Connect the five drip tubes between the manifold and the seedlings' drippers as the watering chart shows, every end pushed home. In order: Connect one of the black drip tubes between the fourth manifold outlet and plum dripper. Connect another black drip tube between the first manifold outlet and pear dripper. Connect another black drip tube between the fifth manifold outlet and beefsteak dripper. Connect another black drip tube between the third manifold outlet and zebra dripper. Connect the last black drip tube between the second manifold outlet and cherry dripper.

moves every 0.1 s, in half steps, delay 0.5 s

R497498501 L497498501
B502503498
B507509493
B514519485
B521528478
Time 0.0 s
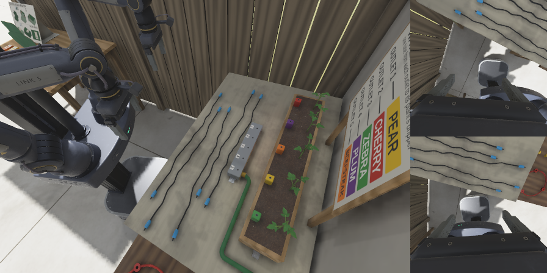C555 R424615348500600500485500401110e357545309 L435615434500600500484500401110e362546460

B526536472
B532543466
B537549461
B540552458
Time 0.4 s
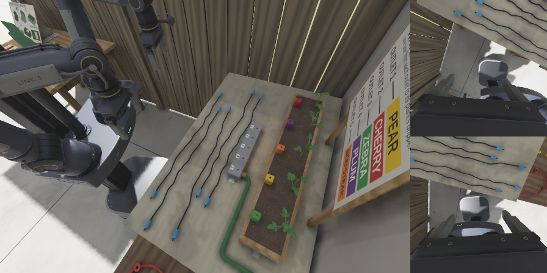C555 R425615349500600500482500402110e359545312 L439615435500600500482500402110e367546462

B542555456
R500500500 L500500500 B541554457
B539552458
B537548461
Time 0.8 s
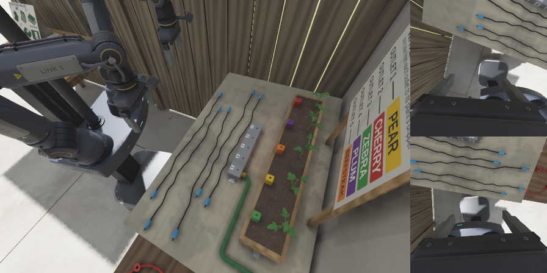C555 R438615356500600500473500404110e367545325 L459615440500600500473500404110e389546474

B533544465
B528538470
B522530476
B516521483
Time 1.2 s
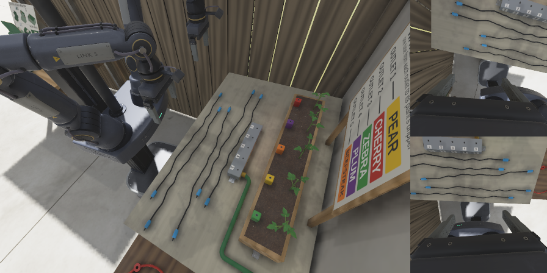C555 R455615363500600500461500408110e381545340 L487616444500600500461500408110e422546485

B509512490
hold
hold
hold
